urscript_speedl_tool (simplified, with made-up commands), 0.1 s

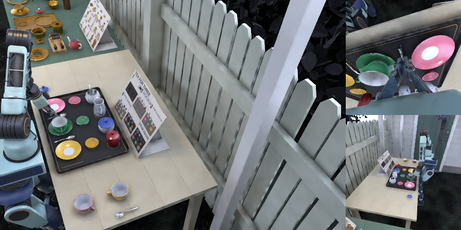R -566 1404 1357, 32 93 15, -44 1 90, 6. Base. Camera 1443, 6 70 71, 100 -9 0

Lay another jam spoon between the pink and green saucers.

speedl(in_tool([0.009, 0.001, 0.010, 0.00, 0.00, 0.00]), a=5)
rq_move(225)
set_base([0.000, 0.000, 0.00])
